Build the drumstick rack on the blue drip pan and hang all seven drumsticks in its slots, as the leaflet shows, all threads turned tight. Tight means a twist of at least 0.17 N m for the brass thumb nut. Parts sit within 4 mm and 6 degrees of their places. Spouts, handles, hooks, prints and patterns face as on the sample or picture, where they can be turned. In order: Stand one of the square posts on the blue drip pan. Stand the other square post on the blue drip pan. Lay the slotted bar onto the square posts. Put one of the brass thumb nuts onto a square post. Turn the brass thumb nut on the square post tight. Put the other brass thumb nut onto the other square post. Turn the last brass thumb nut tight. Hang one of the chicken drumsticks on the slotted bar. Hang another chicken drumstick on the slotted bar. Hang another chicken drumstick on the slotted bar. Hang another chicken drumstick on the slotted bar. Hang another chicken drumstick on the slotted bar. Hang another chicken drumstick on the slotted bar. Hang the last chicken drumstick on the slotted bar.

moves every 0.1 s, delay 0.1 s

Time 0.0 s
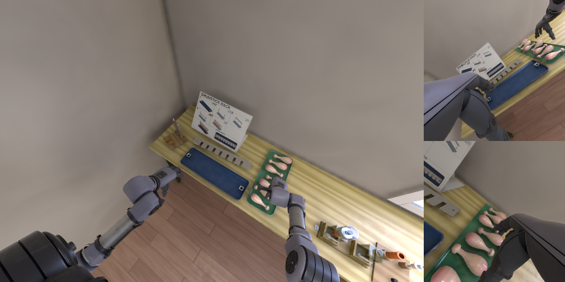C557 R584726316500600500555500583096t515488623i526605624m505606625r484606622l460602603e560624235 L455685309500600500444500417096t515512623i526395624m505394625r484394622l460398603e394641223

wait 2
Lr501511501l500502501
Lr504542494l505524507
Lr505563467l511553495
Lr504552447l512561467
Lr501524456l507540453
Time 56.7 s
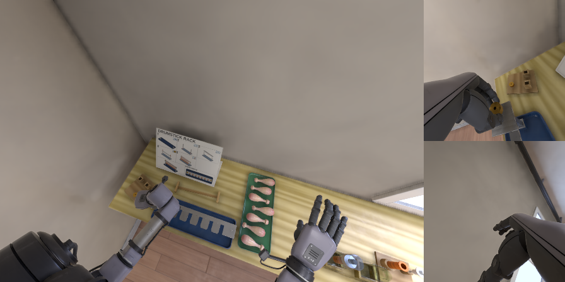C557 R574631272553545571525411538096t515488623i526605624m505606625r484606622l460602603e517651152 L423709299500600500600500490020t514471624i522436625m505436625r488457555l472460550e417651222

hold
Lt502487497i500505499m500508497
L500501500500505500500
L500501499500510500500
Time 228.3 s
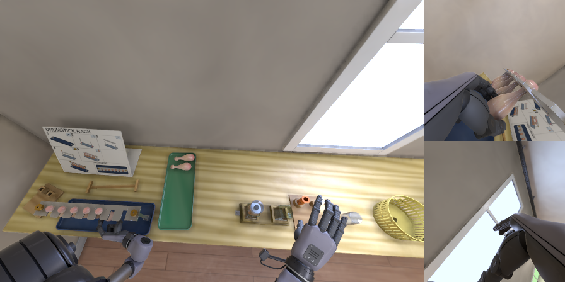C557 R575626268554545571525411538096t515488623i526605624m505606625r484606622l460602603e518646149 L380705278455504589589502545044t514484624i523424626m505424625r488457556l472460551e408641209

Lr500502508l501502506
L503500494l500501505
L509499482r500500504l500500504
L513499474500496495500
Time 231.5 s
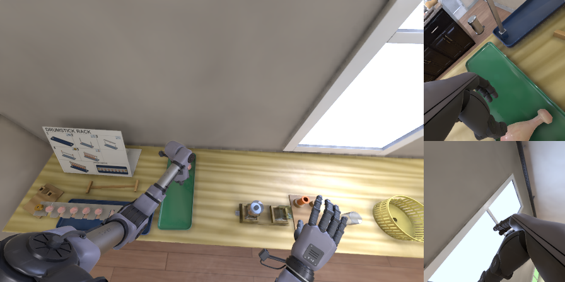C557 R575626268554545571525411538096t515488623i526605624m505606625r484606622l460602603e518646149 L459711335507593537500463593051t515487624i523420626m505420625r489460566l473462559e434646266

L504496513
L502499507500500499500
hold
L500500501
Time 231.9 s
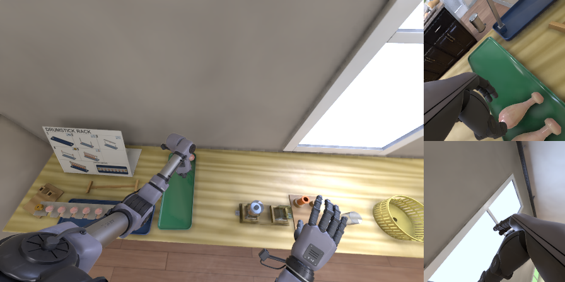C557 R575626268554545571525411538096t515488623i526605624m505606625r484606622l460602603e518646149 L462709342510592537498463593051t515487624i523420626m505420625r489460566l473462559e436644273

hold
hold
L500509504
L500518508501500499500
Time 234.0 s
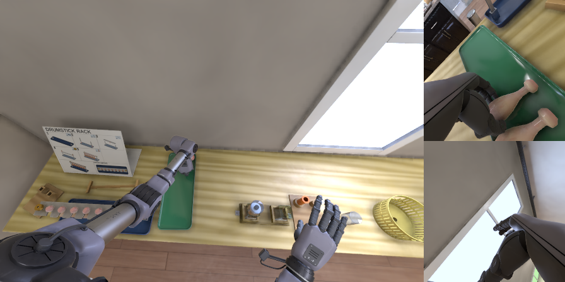C557 R575626268554545571525411538096t515488623i526605624m505606625r484606622l460602603e518646149 L463722348511592538498462593041t515483625i523427625m505428625r489460566l473462559e444640281

Lt501486498i499507499m500504499
Lr500500497l500500497
Li499508499m500505499r500500497
L500494500t501489498l500500498
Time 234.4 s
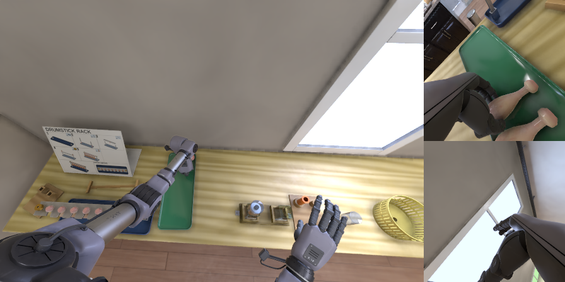C557 R575626268554545571525411538096t515488623i526605624m505606625r484606622l460602603e518646149 L463722348511592538498462593038t515481624i523427625m505428625r489460563l473462557e444640281

L500482500r500500497l500500498
L494469497501500504500
L485460493504501511500r500499497l500500498
L474460485508500518500
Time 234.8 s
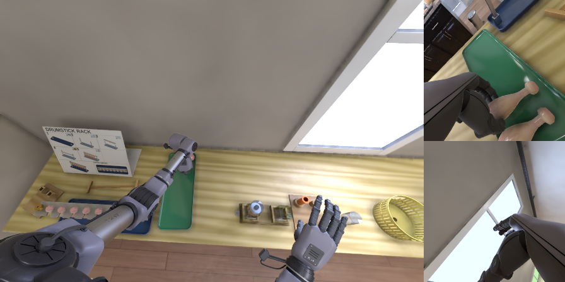C557 R575626268554545571525411538096t515488623i526605624m505606625r484606622l460602603e518646149 L462714348509592539498461592038t515481624i523427626m505428625r489460560l473462555e440641278

L465466478513497524500r500499498l500499498
L460471473515495527500
L460473471515493526500r500499498l500499498
L461472470515493524500
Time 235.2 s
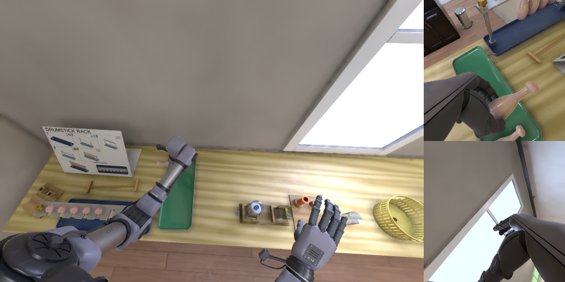C557 R575626268554545571525411538096t515488623i526605624m505606625r484606622l460602603e518646149 L447698339479582553511448585038t515481624i523427626m505428625r488459557l473462553e435648262

L461471468515493523500
L462471466515493522500r500499500l500499499
L464470467515493522500
L464469466514494523500
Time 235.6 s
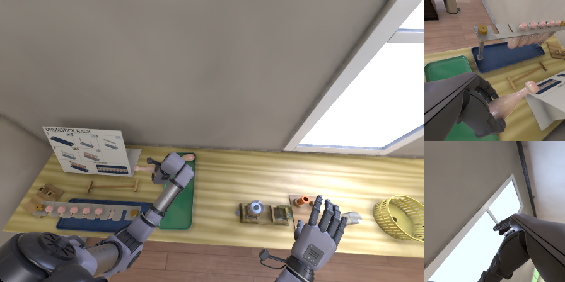C557 R575626268554545571525411538096t515488623i526605624m505606625r484606622l460602603e518646149 L429685326450557565522435573038t515481624i523427626m505428625r488458556l473461551e430651243

L466469466513496522500
L467469465512498523500
L468469464511499523500
L469471461509501525500
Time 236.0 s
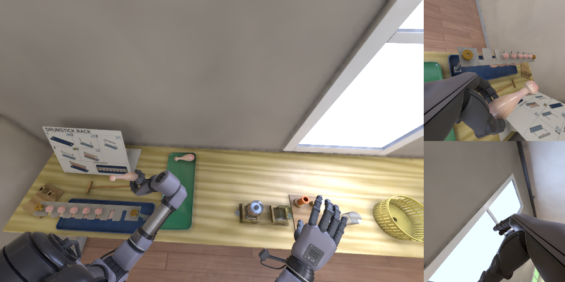C557 R575626268554545571525411538096t515488623i526605624m505606625r484606622l460602603e518646149 L411668309432519570543432560038t515481624i523427626m505428625r488457556l472460551e420648221

L470474457506503528500
L473482456502506530500
L477493455498509531500
L480503454494512530500
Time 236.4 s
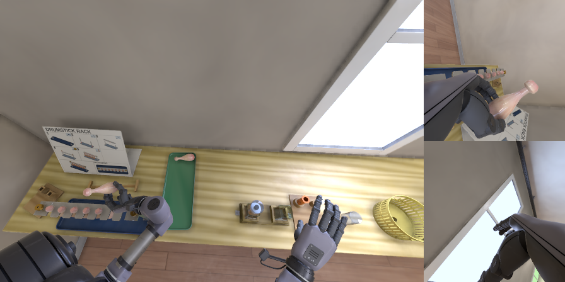C557 R575626268554545571525411538096t515488623i526605624m505606625r484606622l460602603e518646149 L400657294434489574568448552038t515481624i523427626m505428625r488457556l472460551e412641207

L484512456491514528500
L488521456489516525500
L491529456486519521500
L494535458484520517500t503489498m500505498l500499500
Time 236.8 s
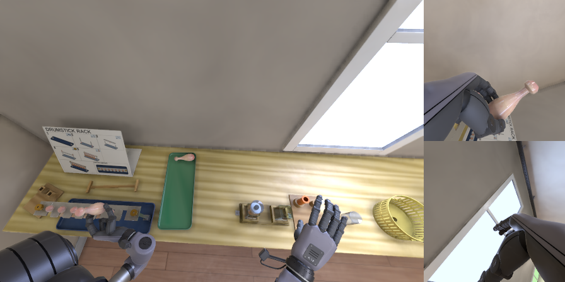C557 R575626268554545571525411538096t515488623i526605624m505606625r484606622l460602603e518646149 L394662274461476589592489538038t514481624i523427626m505428625r488457556l472460551e402628190

L497541461483522512500
L505546471483522504500
L512548483483520497500
L516547493485517494500
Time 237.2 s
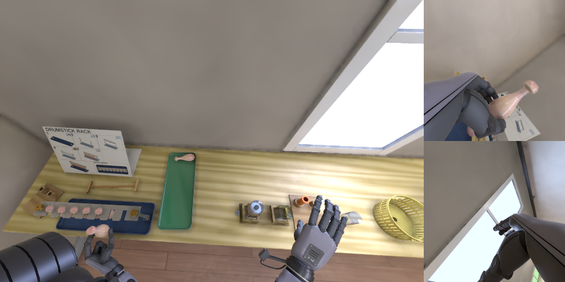C557 R575627268554546571525411538096t515488623i526605624m505606625r484606622l460602603e518646149 L395680258495494600599512506038t516481624i523428626m505429625r488457556l472460551e400621184

L517541501488514493500
L516533506490510493500
L511522506493507495500
L507514504495505497500
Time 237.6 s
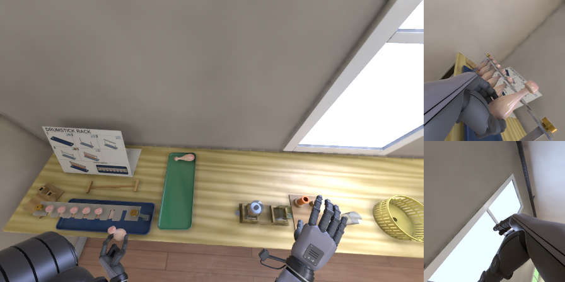C557 R575626268554545571525411538096t515488623i526605624m505606625r484606622l460602603e518646149 L403699257517512598599501483038t516481624i523428626m505429625r488457556l472459551e401624187

L504508503497503498500
L502505502
L501502502
L501501501499500500500
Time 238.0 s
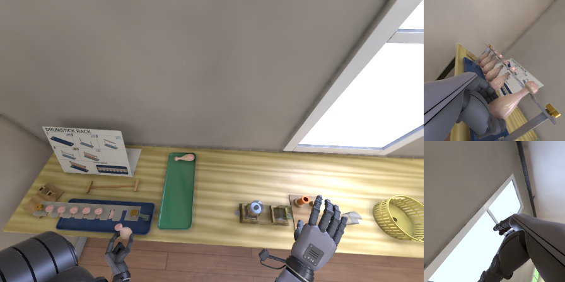C557 R575626268554545571525411538096t515488623i526605624m505606625r484606622l460602603e518646149 L405704258522516596598497478038t516481624i523428626m505429625r488457556l472459551e401625188

hold
Lt501488498m500504499
hold
hold
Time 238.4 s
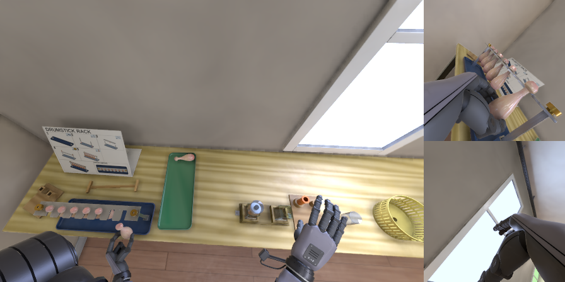C557 R575626268554545571525411538096t515488623i526605624m505606625r484606622l460602603e518646149 L405704258522517596598497478038t516481624i523428626m505429625r488457556l472459551e401625188

L499498508503500500500
L499497517505500500500
L500498521
L500499520
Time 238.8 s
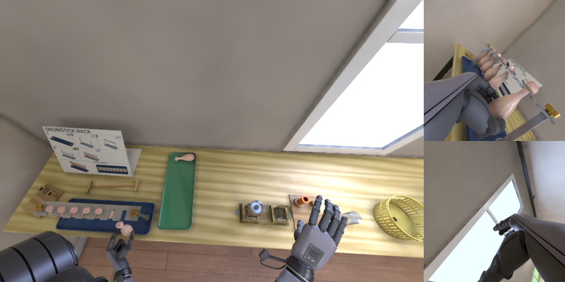C557 R575626268554545571525411538096t515488623i526605624m505606625r484606622l460602603e518646149 L405704262522513597597497478038t515481624i523428626m505429625r488457556l472459551e401627190

L500500519
L501500518
L501500515502500500500
L501501512503500499500
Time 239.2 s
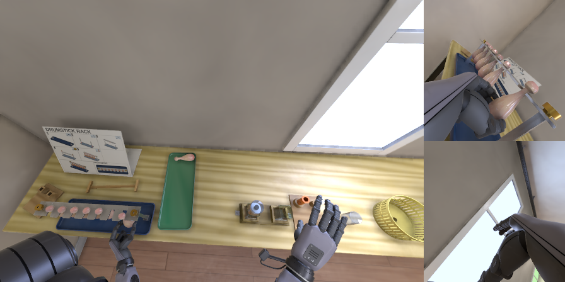C557 R575626268554545571525411538096t515488623i526605624m505606625r484606622l460602603e518646149 L405703270522513597598498478038t515481624i523428626m505429625r488457556l472459551e400629194

L500502507504500499500
L500503504505500500500
L501504503505500500500
L501503503505500500500
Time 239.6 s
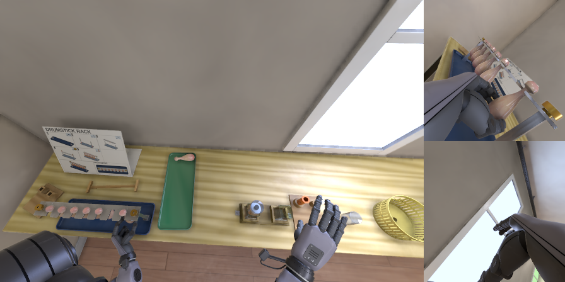C557 R575626268554545571525411538096t515488623i526605624m505606625r484606622l460602603e518646149 L405704274522507597597498478038t515481624i523428626m505429625r488457556l472459551e401632198

L500502502
hold
hold
hold
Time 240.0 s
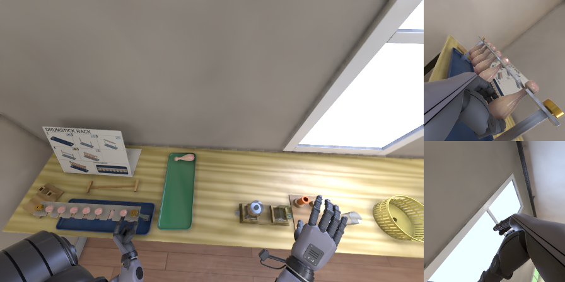C557 R575626268554545571525411538096t515488623i526605624m505606625r484606622l460602603e518646149 L406705275522502597597499478038t515481624i523428626m505429625r488457556l472459551e403635201

Lt501491499i500505499m500503499
Lt500497500i500502500m500501500
Lt500501500i500499500m500499500
hold
Li500499500m500499500
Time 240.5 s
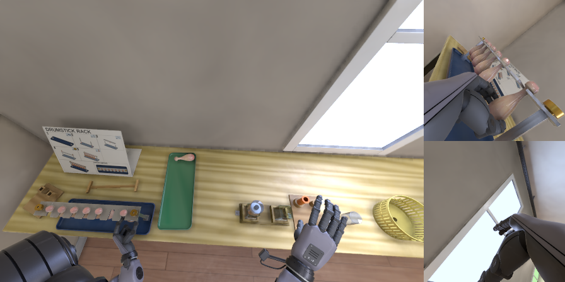C557 R575626268554545571525411538096t515488623i526605624m505606625r484606622l460602603e518646149 L406705275522502597597499478041t515483624i523427626m505428625r488457556l472459551e403635201

Lt501500500i500499500m500499500
Lt501503500i500497500m500497500
Lt500506500i501494500m500493500r500501503l500501502
Lt500505500m500494500r500501505l501502505
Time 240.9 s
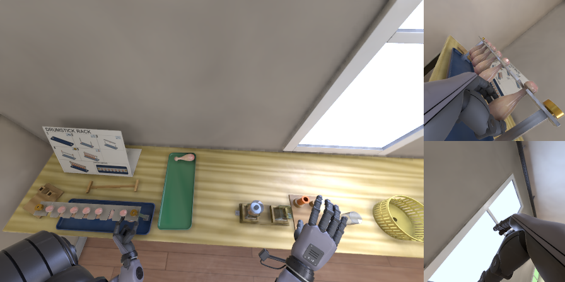C557 R575626268554545571525411538096t515488623i526605624m505606625r484606622l460602603e518646149 L406705275522502597597499478045t515484624i523424626m505425625r488457556l472459551e403635201

Lt500501500r500501505l501503505
L500500498r500501505l500502506
L497500487r500501505
L497500475500501500500r500502504l500500503
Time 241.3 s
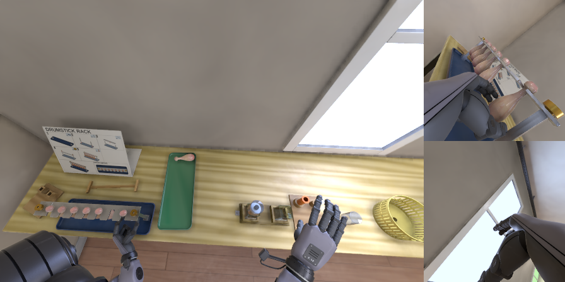C557 R575626268554545571525411538096t515488623i526605624m505606625r484606622l460602603e518646149 L406705274522502597597499478052t515487624i523420626m505420625r489459562l473463557e403635201

L512499469500504502500
L531498473499508505500
L547498484499511506500
L555497498501513507500
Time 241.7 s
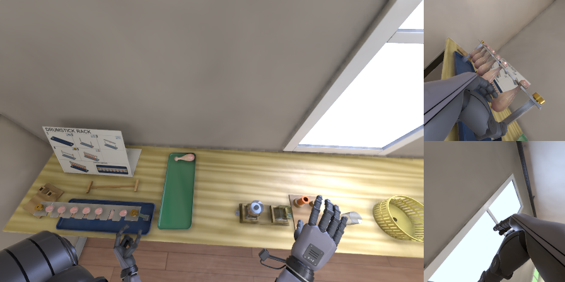C557 R575626268554545571525411538096t515488623i526605624m505606625r484606622l460602603e518646149 L414704262530505595595504470052t515487624i523420626m505420625r489460566l473463559e405632195

L555497515502512507500
L551497529502509505500
L542497543502504503500
L530497552502498500500
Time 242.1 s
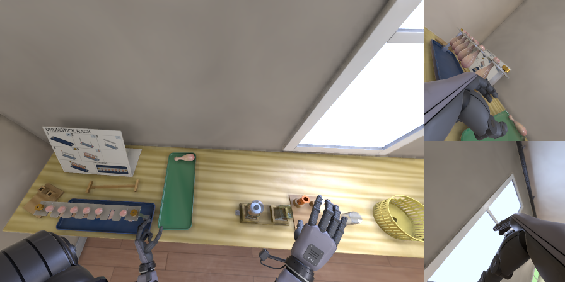C557 R575626268554545571525411538096t515488623i526605624m505606625r484606622l460602603e518646149 L438703269543506590589512456052t515487624i523420626m505420625r489460566l473462559e412636196

L516497558499491495500
L504498559496485490500
L496501559494480486500
L492504559494478482500
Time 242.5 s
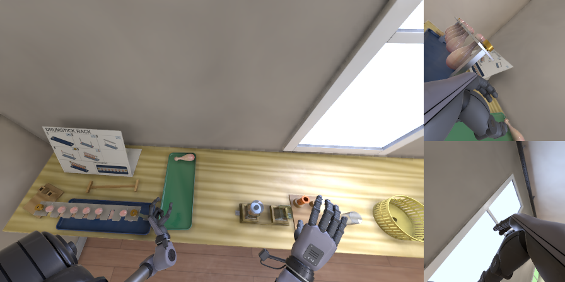C557 R575626268554545571525411538096t515488623i526605624m505606625r484606622l460602603e518646149 L443702295528504596596502472052t515487624i523420626m505420625r489460566l473462559e419643205

L491505557493477479500
L492505554493477477500
L497505549493477475500
L503504543493477474500
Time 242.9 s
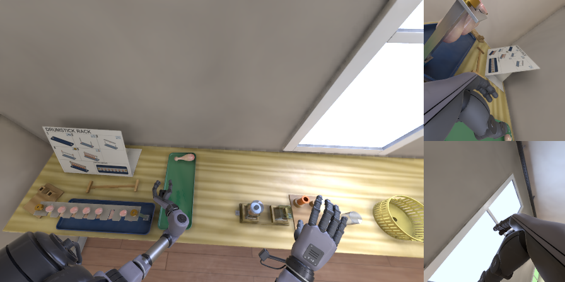C557 R575626268554545571525411538096t515488623i526605624m505606625r484606622l460602603e518646149 L438705320497509600595470505052t515487624i523420626m505420625r489460566l473462559e429649220

L509505535493478473500
L514506530492479472500
L517506526491481473500
L520505526490483472500
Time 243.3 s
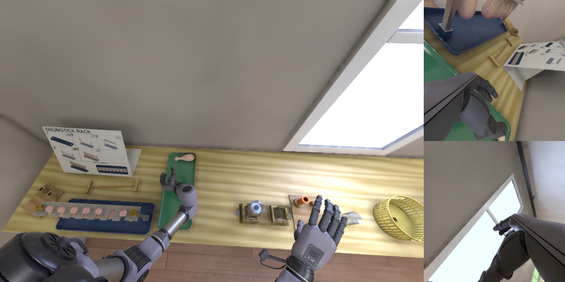C557 R575626268554545571525411538096t515488623i526605624m505606625r484606622l460602603e518646149 L442707335474526593569438537052t515487624i523420626m505420625r489460566l473462559e440651234

L521505525488485472500
L523504525486487471500
L525502525485491471500
L525500524484494471500
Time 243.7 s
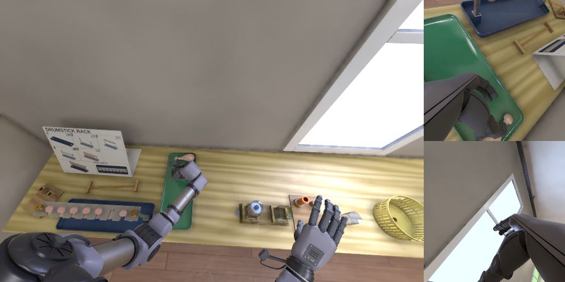C557 R575626268554545571525411538096t515488623i526605624m505606625r484606622l460602603e518646149 L452710345472554579529426561052t515487624i523420626m505420625r489460566l473462559e446650250

L524498521483496472500
L521497517484499475500
L516497512488500480500
L511497507491501486500
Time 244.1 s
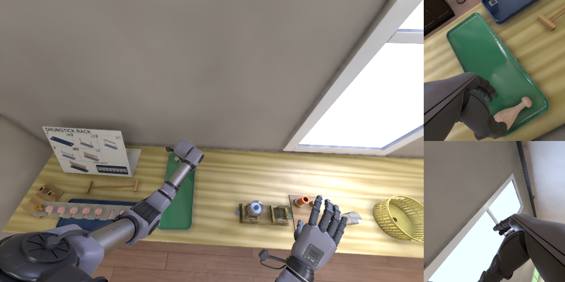C557 R575626268554545571525411538096t515488623i526605624m505606625r484606622l460602603e518646149 L463710353495577563498437577052t515487624i523420626m505420625r489460566l473462559e443646267

L508497504494501490500
L504498503496501494500
L502500501498500497500
L500500500
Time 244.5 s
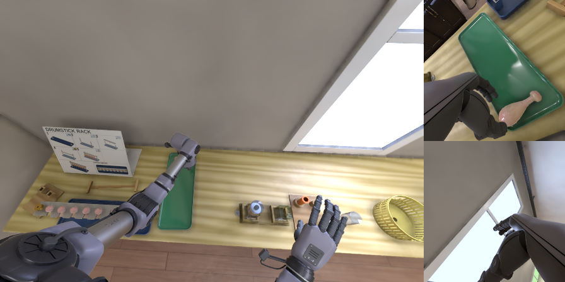C557 R575626268554545571525411538096t515488623i526605624m505606625r484606622l460602603e518646149 L466709355506582556491444582052t515487624i523420626m505420625r489460566l473462559e441644274

hold
hold
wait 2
L500509507497500499500
L500517514494500499500
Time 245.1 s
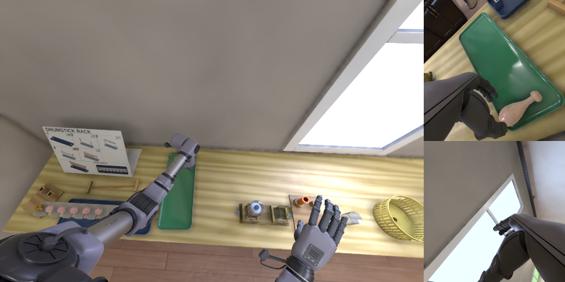C557 R575626268554545571525411538096t515488623i526605624m505606625r484606622l460602603e518646149 L466709355506582557491444582052t515487624i523420626m505420625r489460566l473462559e441643274

L501518517495501500500
L501519514497501500500
L501518511
L501515509
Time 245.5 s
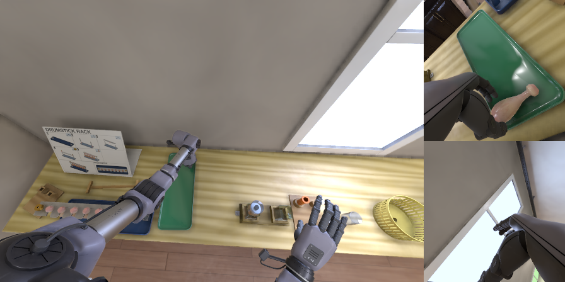C557 R575626268554545571525411538096t515488623i526605624m505606625r484606622l460602603e518646149 L466717361507586551491450586052t515487624i523420626m505420625r489460566l473462559e448637285

L501509505
hold
hold
Li500499500
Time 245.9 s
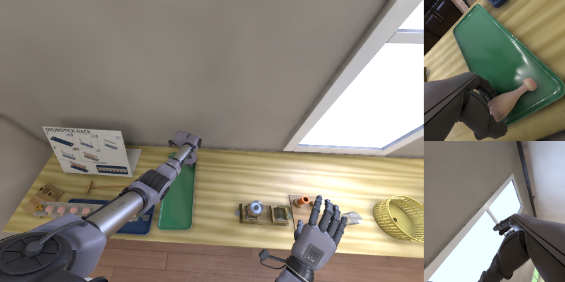C557 R575626268554545571525411538096t515488623i526605624m505606625r484606622l460602603e518646149 L467721363507586550491450586051t515487624i523421626m505420625r489460566l473462559e452632291

Lt500498500i500502500m500502500
Lt500495500i499506500m500505500
hold
Lt500495500i499506500m500505500
Lt500501500i500501500m500505500
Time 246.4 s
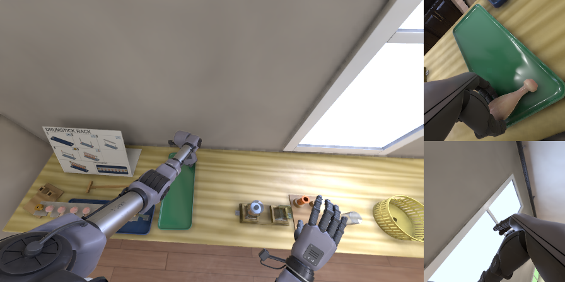C557 R575626268554545571525411538096t515488623i526605624m505606625r484606622l460602603e518646149 L467722363507586550491450586043t515483624i523425626m505424625r489460566l473462559e452632291

Lm500505500
Lm500505500
Lt500499500i500502499m500500499
Lt500493499i500504499m500501499
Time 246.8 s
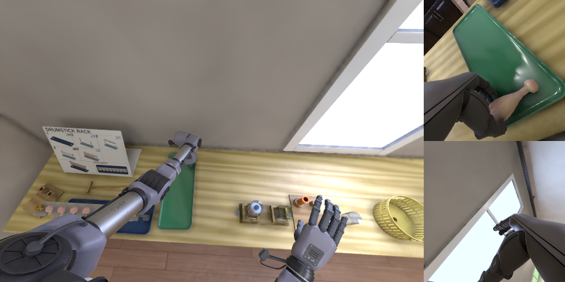C557 R575626268554545571525411538096t515488623i526605624m505606625r484606622l460602603e518646149 L467722363507586551491450586042t515485624i523426626m505429625r489460566l473462559e452632291

Lt500489499i500506499m500502499r500499498l500500498
Lt501487498i499507499m500505499r500500497
Ll500500497
Li499507499m500506499r500500497
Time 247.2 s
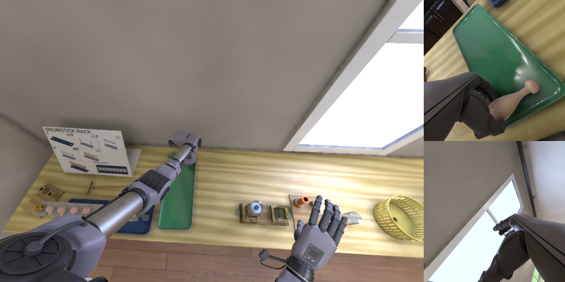C557 R575626268554545571525411538096t515488623i526605624m505606625r484606622l460602603e518646149 L467721363507586551491450586039t515482624i523428625m505429625r489460563l473462557e452632291

Lr500500497l500500498
Ll500500498
Lr500500497l500500498
L500498500
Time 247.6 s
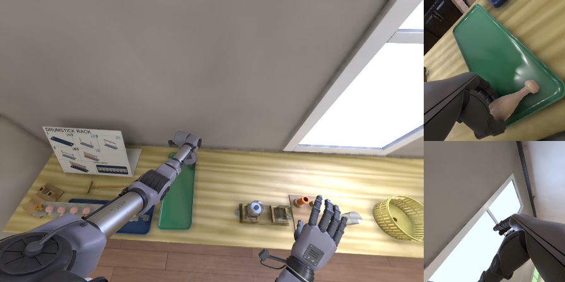C557 R575626268554545571525411538096t515488623i526605624m505606625r484606622l460602603e518646149 L467722363507586551491450586038t515482624i523428625m505430625r489460560l473462555e452632291

L500488500t501488499r500499497l500499498
L499477500501500501500
L495476495507502508500t501490499i499507499m500505499l500499498
L491481489513504516500t500493498i500506499m500504499r500499499
